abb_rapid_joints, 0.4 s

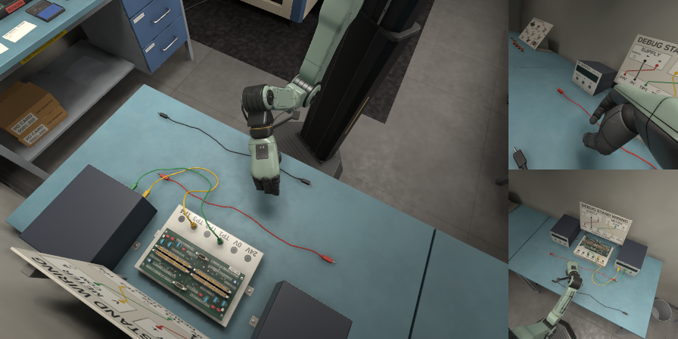R joints -19 10 121 37 -93 -15, 481 305 96, -12 32 -94, 59 78 19, 10, tips 20 36 149, 21 77 150, 8 52 90, -13 48 80. Torso joints 620. Base. Camera 716 510 816, -26 -36 -90, -86 51 4
MoveAbsJ [-18.7,9.8,120.8,37.1,-92.8,-15.0], vmax, fine, tool0;
g_MoveTo 9.7;
Set_thumb [19.7,35.7,148.5];
Set_index [20.6,77.0,150.0];
Set_middle [8.1,52.1,89.8];
Set_ring [-13.4,48.4,79.7];
Set_torso [619.9];
Set_base [0.0,0.0,0.0];

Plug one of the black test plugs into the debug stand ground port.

MoveAbsJ [-14.3,1.4,124.2,45.8,-90.9,-4.6], vmax, fine, tool0;
g_MoveTo 9.8;
Set_thumb [19.6,35.9,148.5];
Set_index [20.3,76.8,150.0];
Set_middle [8.1,52.1,90.0];
Set_ring [-13.3,48.4,79.8];
Set_base [0.1,0.0,0.0];
